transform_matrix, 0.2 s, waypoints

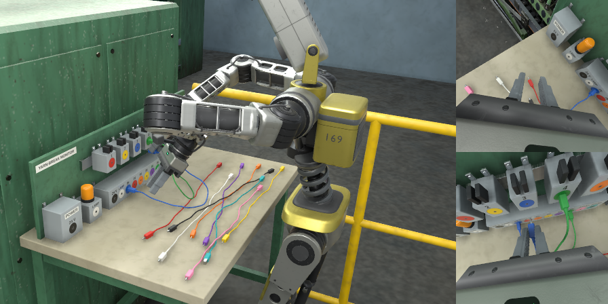R 550 1 178, 58 0 -81, 1 -100 0, 13. L 397 255 179, 43 40 -81, 68 -73 0, 29. Base. Camera -263 1305 809, 35 -85 -38, -91 -40 6
right matrix: 0.811 0.014 0.584 0.550 0.014 -1.000 0.005 0.001 0.584 0.004 -0.812 0.178; gripper: 0.013
left matrix: 0.591 0.682 0.430 0.397 0.553 -0.731 0.401 0.255 0.588 0.001 -0.809 0.179; gripper: 0.029
base: 0.000 0.000 0.000

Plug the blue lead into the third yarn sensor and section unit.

right matrix: 0.811 0.014 0.584 0.554 0.014 -1.000 0.005 0.000 0.584 0.004 -0.811 0.179; gripper: 0.000
left matrix: 0.592 0.682 0.429 0.397 0.552 -0.731 0.401 0.255 0.587 -0.001 -0.809 0.179
